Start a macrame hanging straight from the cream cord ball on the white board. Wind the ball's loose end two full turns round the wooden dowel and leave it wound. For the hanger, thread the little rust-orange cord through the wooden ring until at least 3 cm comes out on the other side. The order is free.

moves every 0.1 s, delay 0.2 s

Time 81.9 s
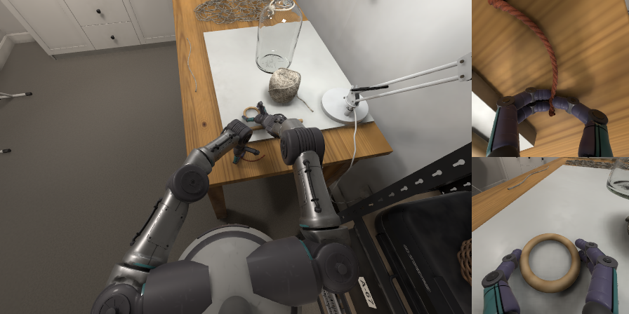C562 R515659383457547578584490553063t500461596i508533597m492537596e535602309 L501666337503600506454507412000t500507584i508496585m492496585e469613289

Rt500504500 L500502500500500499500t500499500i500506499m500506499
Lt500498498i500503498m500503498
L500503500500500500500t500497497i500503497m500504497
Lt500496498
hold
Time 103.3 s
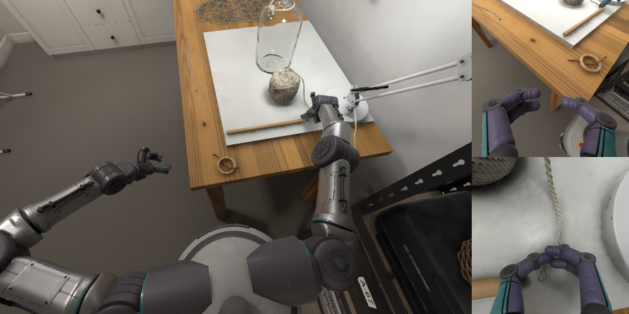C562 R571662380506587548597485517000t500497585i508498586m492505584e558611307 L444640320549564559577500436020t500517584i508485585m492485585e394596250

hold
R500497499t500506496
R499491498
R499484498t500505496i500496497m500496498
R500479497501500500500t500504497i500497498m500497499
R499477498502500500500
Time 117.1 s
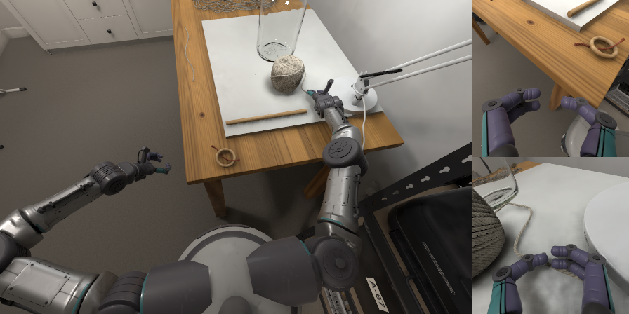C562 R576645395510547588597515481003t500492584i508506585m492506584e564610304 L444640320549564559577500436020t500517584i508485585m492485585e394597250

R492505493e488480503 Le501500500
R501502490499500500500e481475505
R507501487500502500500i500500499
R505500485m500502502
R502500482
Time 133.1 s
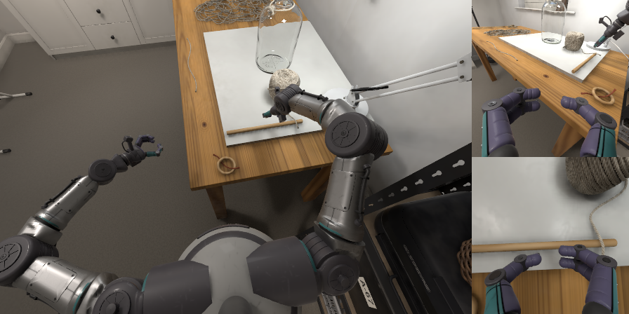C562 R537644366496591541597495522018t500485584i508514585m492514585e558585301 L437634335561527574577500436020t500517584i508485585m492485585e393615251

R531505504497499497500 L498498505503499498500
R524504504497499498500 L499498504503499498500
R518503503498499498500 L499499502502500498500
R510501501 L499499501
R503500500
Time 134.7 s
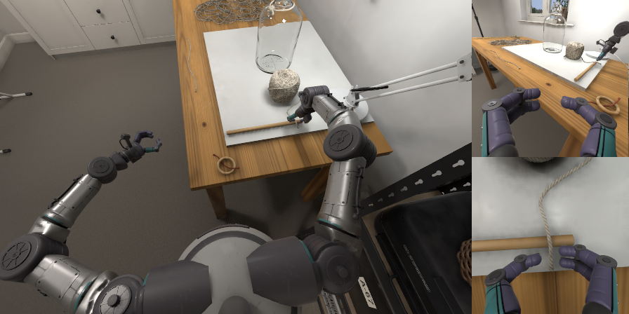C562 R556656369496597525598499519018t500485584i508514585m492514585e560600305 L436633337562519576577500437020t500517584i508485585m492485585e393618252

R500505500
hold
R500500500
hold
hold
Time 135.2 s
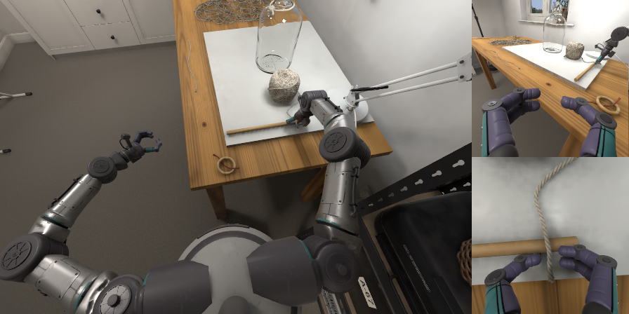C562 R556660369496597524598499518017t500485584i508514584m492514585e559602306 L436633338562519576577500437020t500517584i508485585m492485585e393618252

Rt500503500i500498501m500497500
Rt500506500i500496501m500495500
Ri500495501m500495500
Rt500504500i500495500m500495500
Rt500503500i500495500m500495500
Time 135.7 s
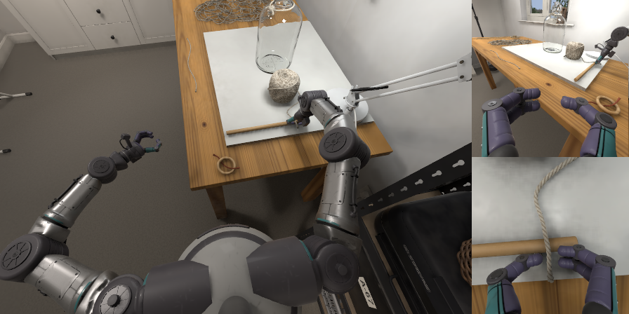C562 R556659369496597525598499518011t500489584i508511585m492511585e559602306 L436633338562519576577500437020t500516584i508485585m492485585e393619252

Rt500503500i500495500m500495500
Rt500503500i500495500m500495500
Rt500504500i500495500m500495500
Ri500495500m500494499
Rt500505499i500495500m500494499
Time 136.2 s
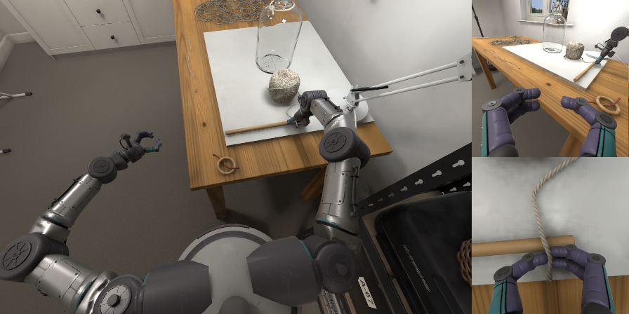C562 R556660369496597524598499518001t500493585i508505585m492505586e559602306 L436633338562519576577500437020t500517584i508485585m492485585e393619252

Rt500500498i500494499m500493498
Rt500500498i500494499m500497498
Rt500505497i500497498m500496497
Rt500508496i500497497m500495496
Rt500509496i500497497m500495496
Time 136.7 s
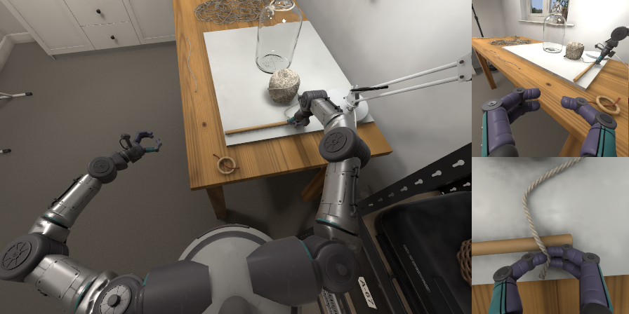C562 R556659369496597525598499518000t500491585i508501586m492502586e559602306 L436633338562519576577500437020t500517584i508485585m492485585e393619252

hold
Rt500507496
hold
hold
R500492500
R500483501
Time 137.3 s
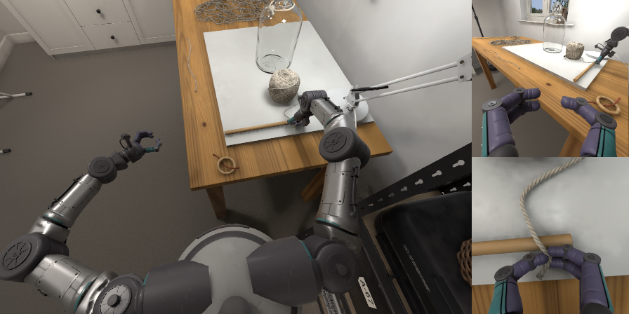C562 R556660369496597524598499518000t500493585i508503585m492502586e559602306 L436633338562519576577500437020t500517584i508485585m492485585e393618252

R500473504504500501500
R501466508508501502500e507484494
R501462512511502502500e507486494
R502461516514503502500
R501461517516503503500
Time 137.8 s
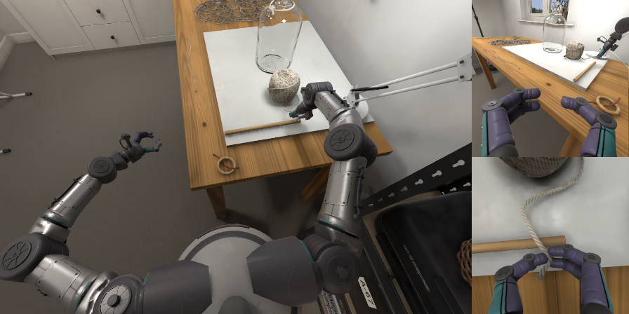C562 R556647372495595532599500517000t500493585i508503585m492502586e561595303 L436633338562519576577500437020t500517584i508485585m492485585e393618252

R500461517517502503500
R500461516517502502500
R499462515517501502500
R497464513516501502500
R497468512514501502500
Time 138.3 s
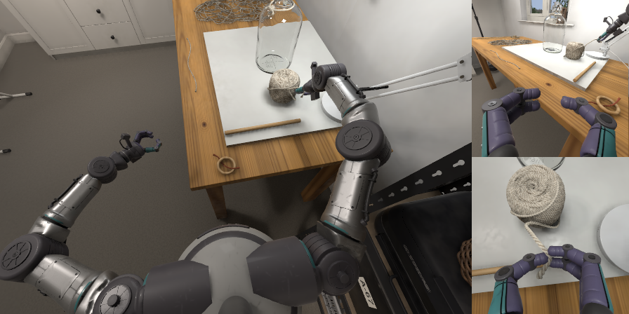C562 R557627381493582557599499513000t500493585i508503585m492502586e562589301 L436633338562519576577500437020t500517584i508485585m492485585e393618252

R498473510512500502500
R499478508510500502500
R499488505506500501500
R499496502
hold
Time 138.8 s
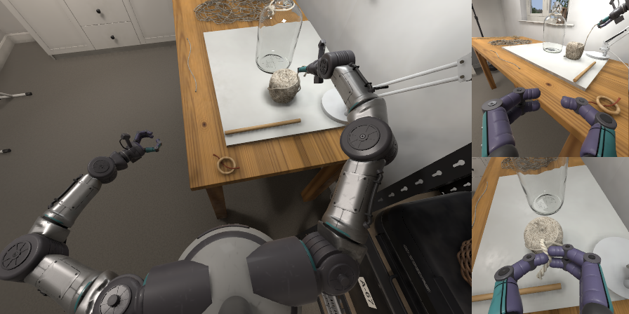C562 R555610387491565576599500512000t500493585i508503585m492502586e562585299 L436633338562519576577500437020t500517584i508485585m492485585e393618252

hold
R500500500501501500500
R499498505505502500500
R499497511509504500500
R499496515512506500500
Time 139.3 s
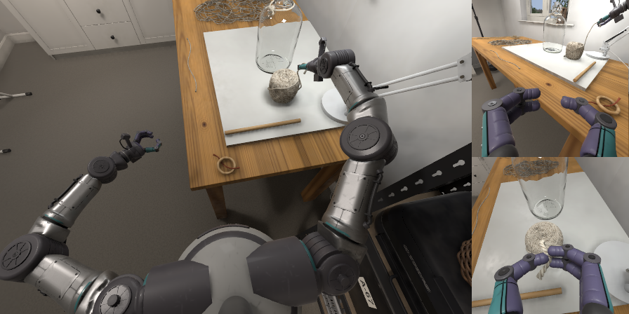C562 R555610388492563577599500511000t500493585i508503585m492502586e562585299 L436633338562519576577500437020t500517584i508485585m492485585e393618252

R499495518514507501500
R499494519515507501500
R498494518515506500500
R497488515514505500500
R496481511513504501500
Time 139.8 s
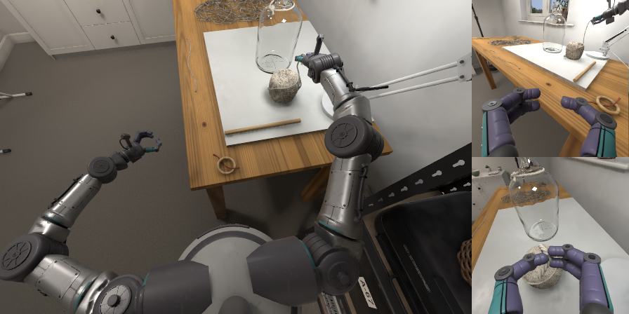C562 R555607398502540592600499498000t500493585i508503585m492502586e555588303 L436633338562519576577500437020t500517584i508485585m492485585e393618252

R496476505510503500500
R496474500507501500500
R497476498505500500500
R498481499504500500500
R499489499
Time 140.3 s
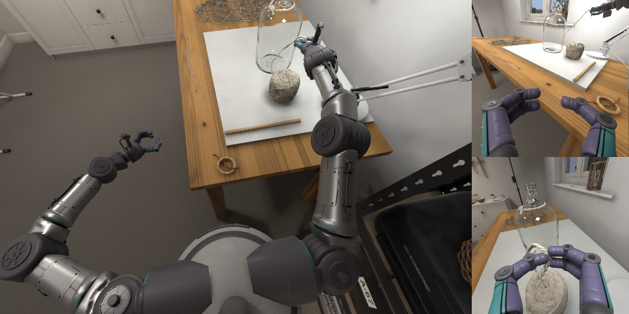C562 R553595401506524597600500494000t500493585i508503585m492502586e550587304 L436633338562519576577500437020t500517584i508485585m492485585e393618252

hold
hold
hold
hold
hold
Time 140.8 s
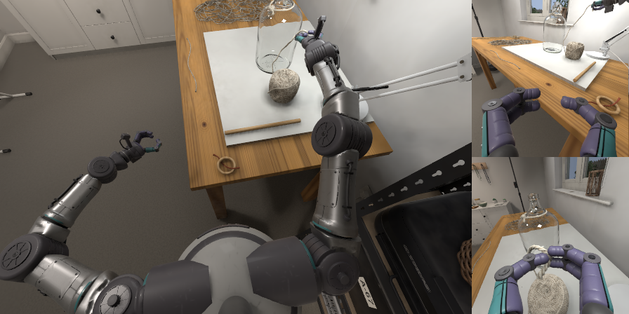C562 R552592401506522597600500494000t500493585i508503585m492502586e550586303 L436633338562519576577500437020t500517584i508485585m492485585e393618252

hold
hold
hold
hold
hold
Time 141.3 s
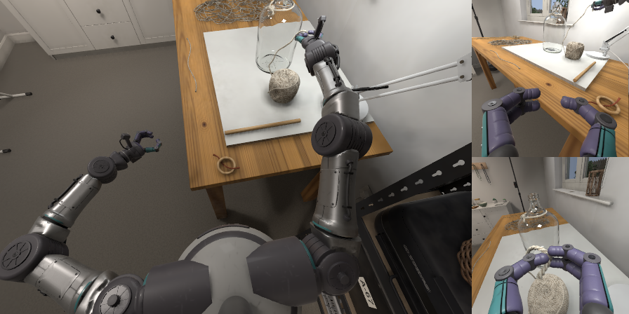C562 R552592401506522597600500494000t500493585i508503585m492502586e550586303 L436633338562519576577500437020t500517584i508485585m492485585e393618252

hold
hold
hold
hold
hold
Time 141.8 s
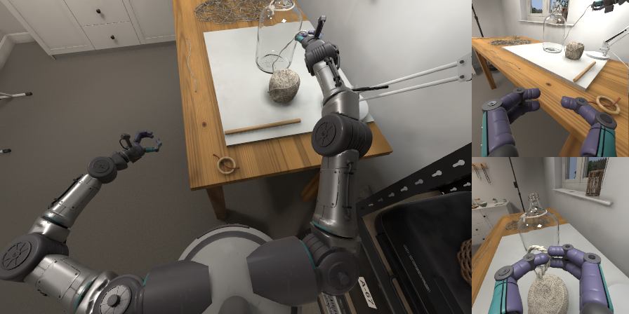C562 R552592401506522597600500494000t500493585i508503585m492502586e550586303 L436633338562519576577500437020t500517584i508485585m492485585e393618252

hold
hold
hold
hold
hold
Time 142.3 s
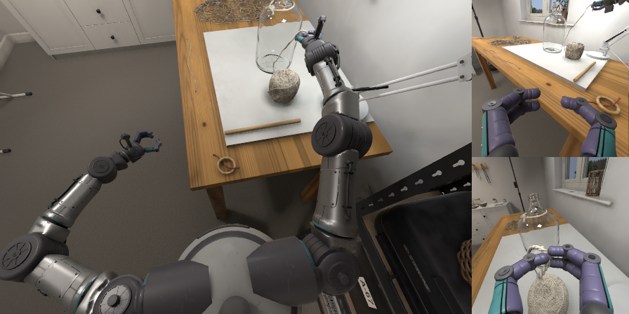C562 R552592401506522597600500494000t500493585i508503585m492502586e550586303 L436633338562519576577500437020t500516584i508485585m492485585e393618252

hold
hold
R489500496496497499500
R476501491493493499500
R465501487490491499500
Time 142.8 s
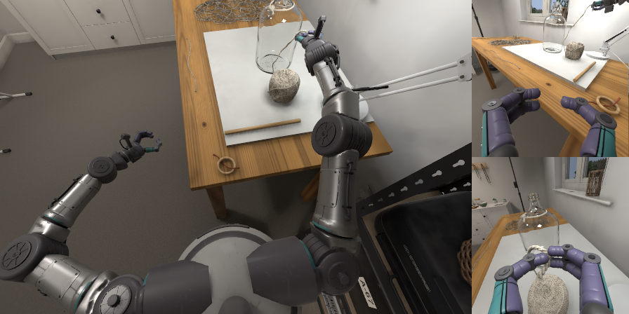C562 R551592400504524597600499496000t500493585i508503585m492502586e549585303 L436633338562519576577500437020t500517584i508485585m492485585e393618252

R459502485488489499500e499490495
R456503484487488499500e498494497
R455504483487488499500
R455510484488489498500
R457518486489492498500
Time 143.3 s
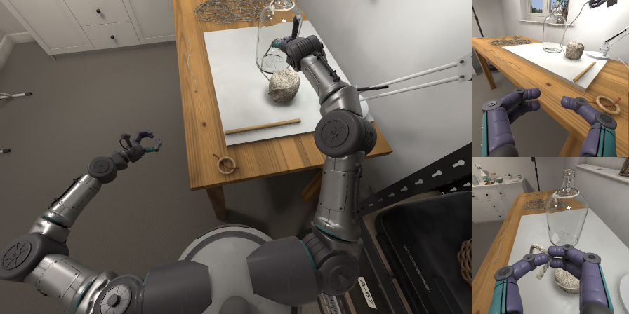C562 R528594392486544588599499516000t500493585i508503585m492502586e547580301 L436633338562519576577500437020t500517584i508485585m492485585e393618252

R460525488491494499500
R462529489492495499500
R463531490492496498500
R463532490493496497500
R463532489493497497500
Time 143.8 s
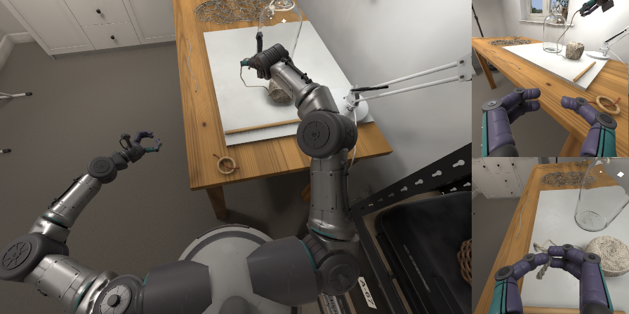C562 R506608386478560577596499528000t500493585i508503585m492502586e538581302 L436633338562519576577500437020t500517584i508485585m492485585e393618252

R465533488493498498500
R470536486495500497500
R474539485497503495500e477510498
R476540485497504494500
R477541484497505494500
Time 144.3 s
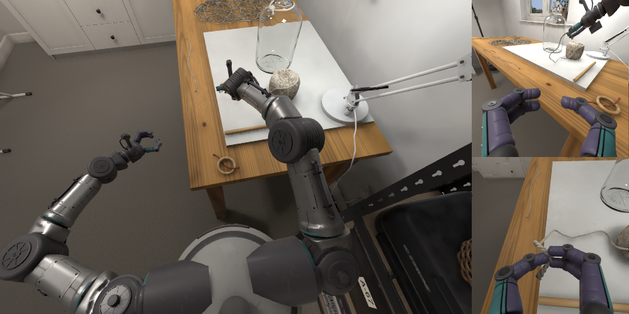C562 R489627379482569570596496529000t500493585i508503585m492502586e525587302 L436633338562519576577500437020t500517584i508485585m492485585e393618252

R478541483496506495500
R480539482494507498500
R486531483492509502500
R491522485490511506500
R494517486489512508500
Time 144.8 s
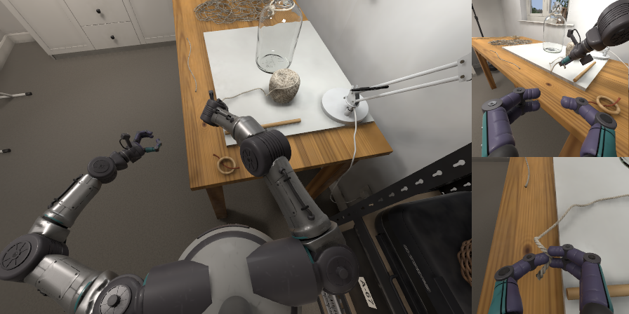C562 R478648370494576564598493517000t500493585i508503585m492502586e512597300 L436633338562519576577500437020t500517584i508485585m492485585e393618252

R495516486488511509500
R495515486488511509500
R495515487489512508500
R495515487489511508500
R496514488490510508500
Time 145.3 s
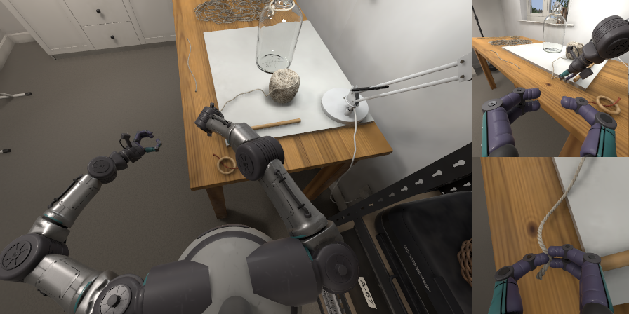C562 R475657363493586550600509497000t500493585i508503585m492502586e511601301 L436633338562519576577500437020t500517584i508485585m492485585e393618252

R497512489491509507500
R497510490492508506500
R497508493494506505500
R498506495496504503500
R499503497498503502500
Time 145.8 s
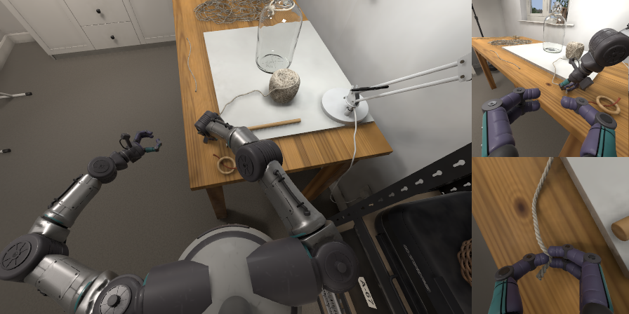C562 R472664357488593535595521477000t500493585i508503585m492502586e511606301 L436633338562519576577500437020t500517584i508485585m492485585e393618252

hold
R500499500500500500500
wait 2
Rt500506496
Rt500502497i500500498m500499497
Rt500495499i500508500m500508499
Rt500489500i500513500m500514499
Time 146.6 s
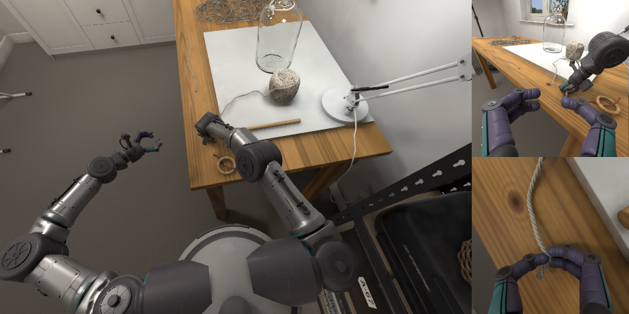C562 R472665356488593534594522474000t500493585i508503585m492502586e511606301 L436633338562519576577500437020t500516584i508485585m492485585e393618252

Rt500488500i500514500m500515500
Rt500492500i500509500m500510500
Rt500497500i500504500m500504500
hold
Rm500501500
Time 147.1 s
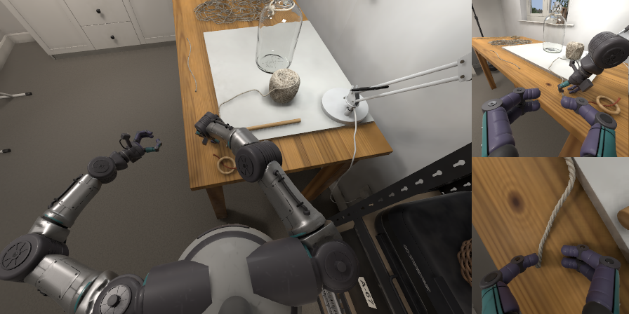C562 R472665356488593534594522474024t500482584i508517585m492517585e511606301 L436633338562519576577500437020t500517584i508485585m492485585e393618252

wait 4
R500499500
hold
hold
hold
R501488499t500498500i500503500m500502500 L507501504498499501500
R502475499 L514503508496499503500
R510467501500502498500i500502500m500502500 L516505508494498504500
R521465502500503495500 L514507507492497505500
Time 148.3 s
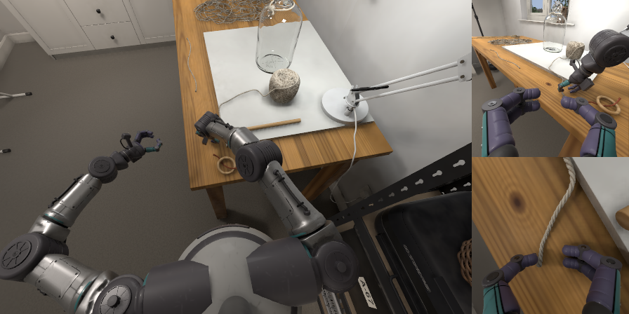C562 R472661356488593534594522474027t500481584i508519585m492518585e512601301 L438633339562522576578499437020t500516584i508485585m492485585e394616255

R533469502500505492500e517469500 L515507506490496506500
R543475503500507490500e520472499 L515508506489496507500
R547479504501508489500e518475497 L514509506489496507500
R546481504500508490500 L513509506489496507500
R540488505499511495500 L514509507489495508500
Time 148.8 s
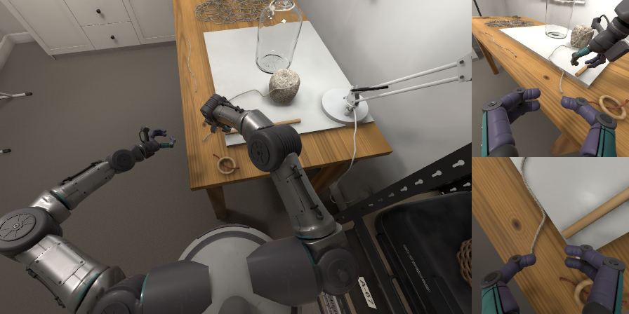C562 R488645357503594535593510466029t500480584i508520585m492520585e520586300 L446638342554540574581498442020t500516584i508485585m492485585e401599266

R534496507498514500500 L514509507489495508500
R527503507497515504500 L514509507489496507500
R521507507497516507500 L515509506489496507500
R519509507497516508500 L515509506489496507500
R518509507497515508500 L515509507490496507500
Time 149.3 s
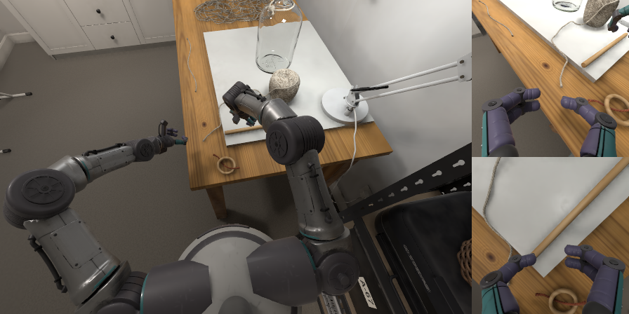C562 R507642360513595529583506444029t500480584i508520585m492520585e528584302 L454643346541561567586498449020t500516584i508485585m492485585e419584277

R518509507497515508500 L515509507490496507500
R518508508497516508500 L516508507489496507500
R519508508497516508500 L515508506490496506500
R518509507497515507500 L513508506491496506500
R517508506498514507500 L512507505491496506500
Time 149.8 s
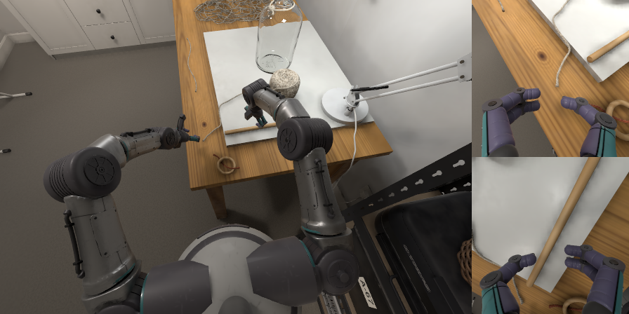C562 R517647364505598521561513422029t500480584i508520585m492520585e534590305 L462648350527578556590500456020t500516584i508485585m492485585e438581284

R516507506498513507500 L511506504492497505500
R513506505498511506500 L509505504494498504500
R510505504498509505500 L508505504495498503500
R509504503498508504500 L507503503495498503500
R507503502499506503500 L505502502496499502500
